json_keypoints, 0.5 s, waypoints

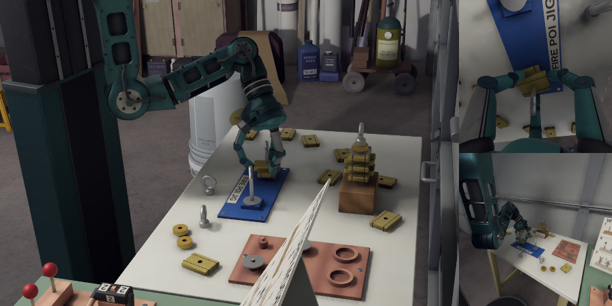R 322 141 44, 0 0 -100, -88 48 0, 47, tips 0 -30 153, 28 16 152, -29 17 153. Base. Camera 904 -974 647, -47 78 -42, 87 50 -5
{"arm": {"points": [321.5, 141.1, 164.4, 351.1, 124.5, 44.5, 292.5, 156.9, 44.3], "thumb": [0.0, -30.1, 152.8], "index": [27.8, 16.1, 152.1], "middle": [-28.6, 16.5, 152.7]}, "base": [0.0, 0.0, 0.000]}

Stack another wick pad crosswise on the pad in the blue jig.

{"arm": {"points": [321.5, 140.0, 164.0, 354.6, 121.7, 44.0, 288.6, 159.2, 44.1], "thumb": [0.0, -35.1, 152.9], "index": [31.0, 17.9, 152.5], "middle": [-32.2, 18.3, 152.7]}, "base": [0.3, 0.0, 0.000]}
